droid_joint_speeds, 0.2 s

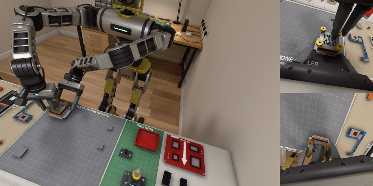R joints 96 24 -108 74 -80 77 13, 532 -133 64, 0 0 -100, 57 -82 0, 25. L joints 89 -18 -121 83 -136 83 -56, 469 -115 23, 78 9 -61, 11 -99 0, 84. Torso joints 380. Base. Camera 747 325 571, -69 -18 -70, -37 92 13

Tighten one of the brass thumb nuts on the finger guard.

[-0.06, 0.03, 0.10, 0.01, -0.08, 0.06, -2.05, 0.78, 0.00, 0.00, 0.00, 0.00, 0.00, 0.00, 0.00, 0.55, -0.001, 0.000, 0.000, 0.00]
